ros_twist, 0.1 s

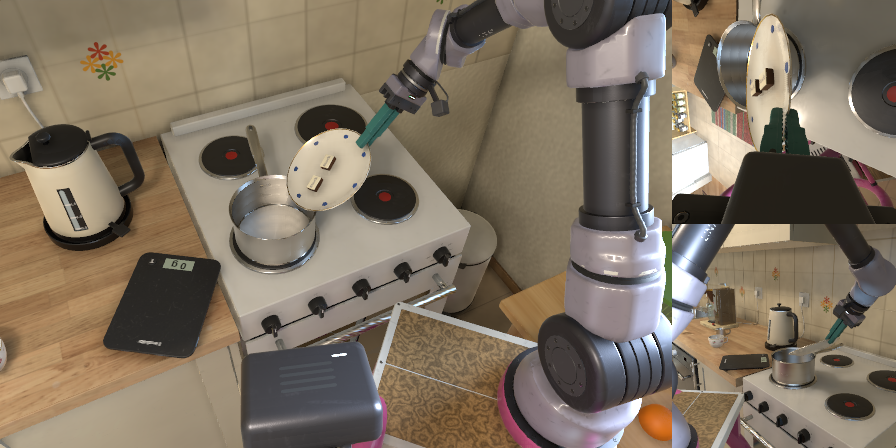R 585 326 214, -38 46 -80, 59 -55 -59, 3. Camera -194 148 897, 62 18 -76, 32 -95 3

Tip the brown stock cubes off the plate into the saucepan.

twist: {linear: {x: -0.053, y: 0.065, z: 0.078}, angular: {x: -0.55, y: -0.47, z: 0.00}}
gripper: {position: 0.000}
